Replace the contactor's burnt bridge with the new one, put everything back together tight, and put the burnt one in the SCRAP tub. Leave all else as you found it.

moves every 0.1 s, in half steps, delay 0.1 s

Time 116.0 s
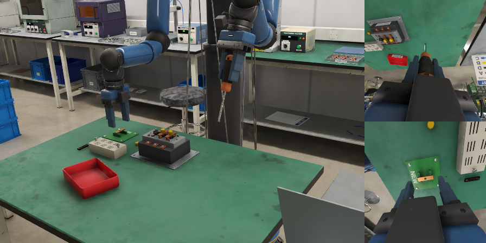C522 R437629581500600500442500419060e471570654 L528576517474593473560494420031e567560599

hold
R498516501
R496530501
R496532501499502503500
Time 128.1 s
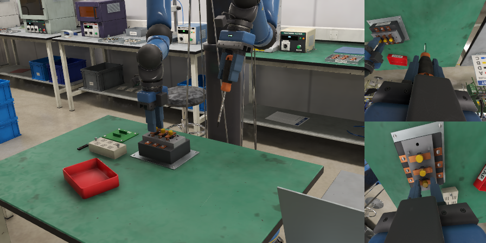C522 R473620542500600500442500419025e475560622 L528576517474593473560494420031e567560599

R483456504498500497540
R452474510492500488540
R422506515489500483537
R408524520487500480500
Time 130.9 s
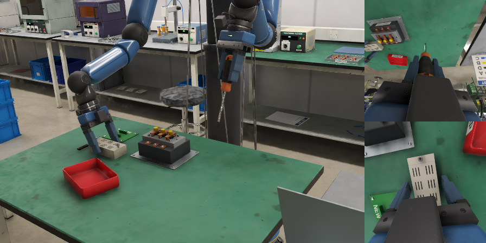C522 R431638548533591477441500419065e452559626 L528576517474593473560494420031e567560599

hold
hold
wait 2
R502470499
R508440497
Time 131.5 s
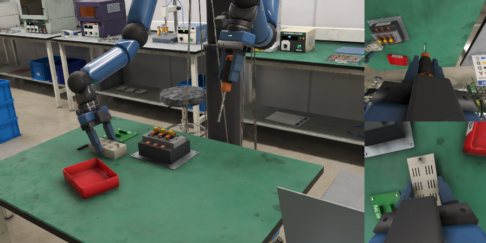C522 R431637548533592477441501419055e453559627 L528576517474593473560494420031e567560599

R526420495
R546416494
R568428487
R586448482499500498500
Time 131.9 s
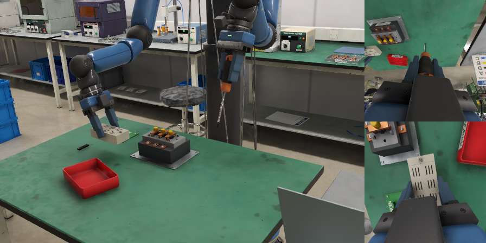C522 R438620547532592477441500419055e458563631 L528576517474593473560494420031e567560599

R595464481
R598472479
R599476480
R598478481
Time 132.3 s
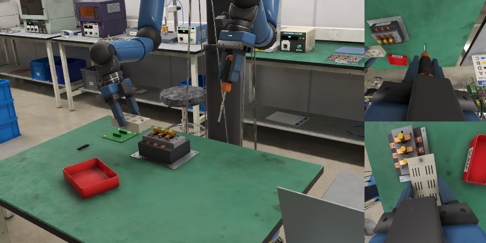C522 R457613543532592476441500419055e464564632 L528576517474593473560494420031e567560599

R592486480
R582500482
R551520490
R518534498
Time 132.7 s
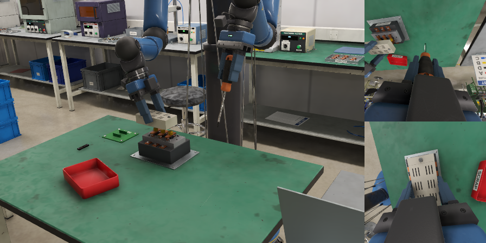C522 R478612538533592476441500419055e471564631 L528576517474593473560494420031e567560599

R500526500
hold
R498498501498500501500
hold
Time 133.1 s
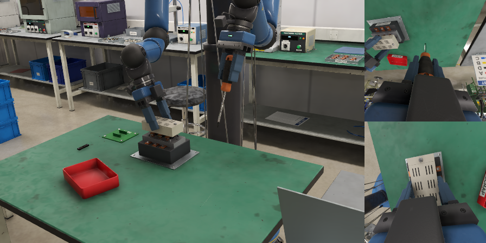C522 R479616538533591476441500419055e471564631 L528576517474593473560494420031e567560599

hold
hold
hold
hold
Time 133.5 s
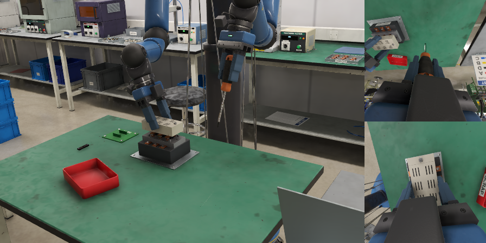C522 R479616538532591476441499419055e471565631 L528576517474593473560494420031e567560599

R500502500
R501506502
R503508501502498499500
R503508501
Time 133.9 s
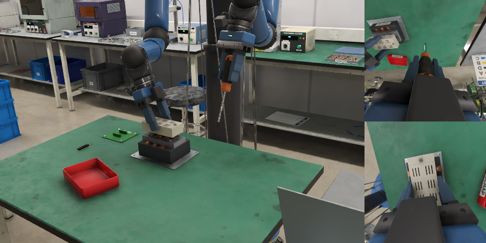C522 R479618538533591477442500419055e471564631 L528576517474593473560494420031e567560599

R500508500
R500510500
R500510500
R500508500
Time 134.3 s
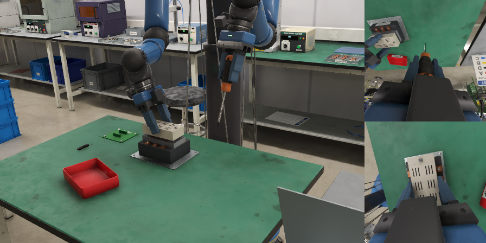C522 R479620538533591477442500419055e471564631 L528576517474593473560494420031e567560599

R499508503
R499506503
hold
hold
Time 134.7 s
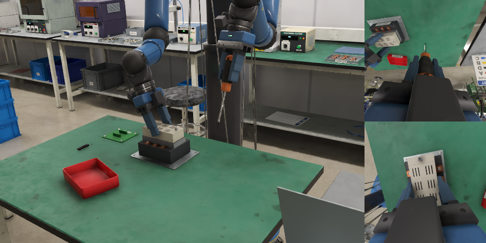C522 R479621538533591477442500419055e471564631 L528576517474593473560494420031e567560599

R500500500499500498512 L496500501
R500502500 L477502508505498497500
R500496500 L452504517509498492500
R500470500 L429506523513498487500
